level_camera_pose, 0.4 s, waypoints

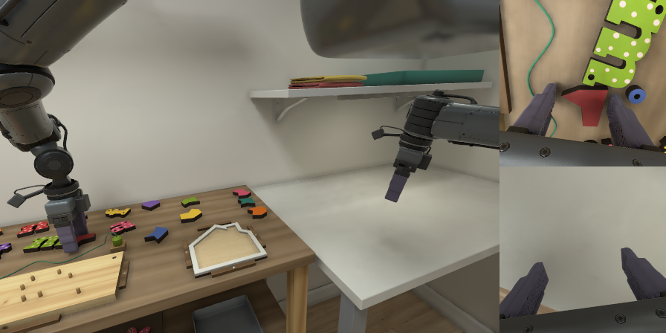R 383 266 607, -17 98 11, 57 0 82, 94. L -466 345 543, 0 100 0, -30 0 95, 66. Base. Camera 365, -1 29 96, 100 4 0
R596567402483598511557500582094 L384586386500600500470500595066 B500500500

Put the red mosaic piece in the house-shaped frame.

L383586386500600500470500595026
